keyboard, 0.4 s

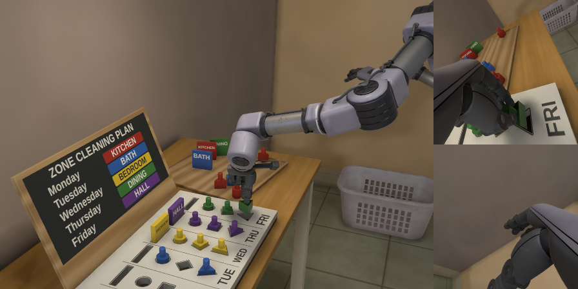R 591 534 1917, -8 74 67, -61 -57 55, 96, tips 15 -12 123, 26 105 124, 5 106 125, -16 106 122, -40 102 103. L 89 650 1194, 1 100 4, -4 4 -100, 8, tips 15 -33 124, 21 -56 126, 5 -55 125, -12 -42 56, -28 -40 51. Base. Camera 745, 0 38 92, 100 0 0

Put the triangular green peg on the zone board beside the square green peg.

L> d1 f7 s1 x8 thumb 0 3 2 index 0 -2 1 middle 0 -2 1 ring 0 -1 -1 little 0 -1 -1
